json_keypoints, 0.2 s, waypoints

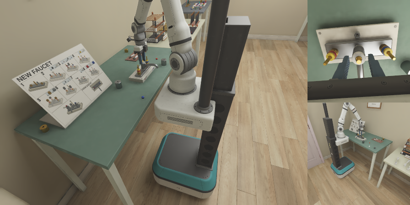R 392 -202 968, 1 0 -100, -4 -100 0, 41. Base. Camera -87 745 1457, 31 -70 -64, -93 -35 -8
{"arm": {"points": [391.0, -201.5, 1087.8, 393.0, -171.5, 967.6, 390.7, -232.7, 967.9]}, "base": [0.0, 0.0, 0.000]}

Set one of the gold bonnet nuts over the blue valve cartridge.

{"arm": {"points": [392.7, -203.3, 1101.1, 394.0, -173.6, 980.9, 391.7, -234.7, 981.3]}, "base": [0.4, 0.0, 0.000]}
